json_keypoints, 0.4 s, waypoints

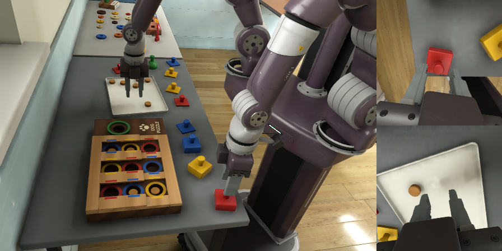R 364 -394 56, 0 1 -100, 95 -33 -1, 34. L 318 115 78, 0 0 -100, -50 -87 0, 40. Base. Camera 701 445 603, -46 -65 -60, -86 50 12
{"right": {"points": [363.9, -395.1, 175.5, 338.3, -384.8, 55.7, 389.2, -402.3, 55.4]}, "left": {"points": [318.4, 115.1, 197.7, 303.1, 89.0, 77.7, 333.1, 141.3, 77.6]}, "base": [0.0, 0.0, 0.000]}

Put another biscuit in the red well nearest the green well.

{"right": {"points": [312.1, -511.3, 151.3, 286.2, -501.5, 31.5, 337.2, -518.9, 31.2]}, "left": {"points": [318.4, 114.9, 197.7, 303.1, 88.9, 77.7, 333.1, 141.2, 77.7]}, "base": [-0.1, -0.1, 0.000]}
